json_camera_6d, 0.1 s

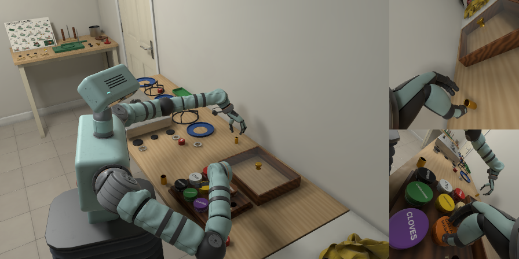R 85 253 1330, 5 86 51, 1 -52 86, 26, tips 13 20 105, 20 58 106, 5 59 106. L 217 10 1725, 4 86 51, -92 -17 36, 32, tips 13 -17 105, 20 -62 105, 5 -62 105. Base. Camera 969, -4 -86 -51
{"right": {"position": [0.085, 0.253, 1.330], "rotation": [-0.999, 0.037, 0.039, 0.015, -0.516, 0.857], "gripper": 0.026, "thumb": [0.013, 0.020, 0.105], "index": [0.020, 0.058, 0.106], "middle": [0.005, 0.059, 0.106]}, "left": {"position": [0.217, 0.010, 1.725], "rotation": [-0.393, 0.483, -0.783, -0.919, -0.169, 0.357], "gripper": 0.032, "thumb": [0.013, -0.017, 0.105], "index": [0.020, -0.062, 0.105], "middle": [0.005, -0.062, 0.105]}, "base": [0.000, 0.000, 0.000]}

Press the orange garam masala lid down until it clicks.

{"right": {"position": [0.085, 0.264, 1.337], "rotation": [-0.999, 0.033, 0.035, 0.013, -0.512, 0.859], "gripper": 0.026, "thumb": [0.013, 0.020, 0.105], "index": [0.020, 0.058, 0.105], "middle": [0.005, 0.059, 0.106]}, "left": {"position": [0.218, 0.011, 1.726], "rotation": [-0.392, 0.482, -0.784, -0.919, -0.169, 0.356], "gripper": 0.032, "thumb": [0.013, -0.017, 0.105], "index": [0.020, -0.061, 0.105], "middle": [0.005, -0.061, 0.105]}, "base": [0.000, 0.000, 0.000]}
